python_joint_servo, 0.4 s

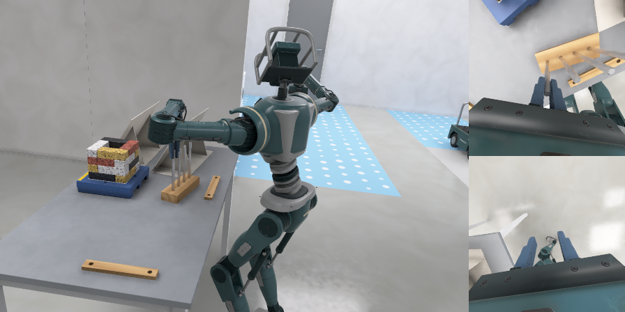R joints 97 96 -73 74 -98 112 33, 284 -671 291, 1 -1 -100, -83 -55 0, 43. L joints 107 68 -102 126 -83 90 42, 357 269 207, 0 1 -100, -27 -96 -1, 11. Torso joints 405. Base. Camera -660 1309 794, 52 -77 -37, -80 -59 8
right.servo_j([1.700, 1.674, -1.275, 1.290, -1.715, 1.959, 0.569])
right.gripper.move(0.043)
left.servo_j([1.868, 1.193, -1.779, 2.206, -1.448, 1.565, 0.731])
left.gripper.move(0.011)
torso.move(0.405)
base.move(0.000, 0.000, 0.000)

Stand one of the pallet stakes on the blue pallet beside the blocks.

right.servo_j([1.656, 1.728, -1.277, 1.722, -1.524, 1.932, 0.883])
right.gripper.move(0.036)
left.servo_j([1.912, 1.183, -1.737, 2.188, -1.392, 1.629, 0.736])
left.gripper.move(0.000)
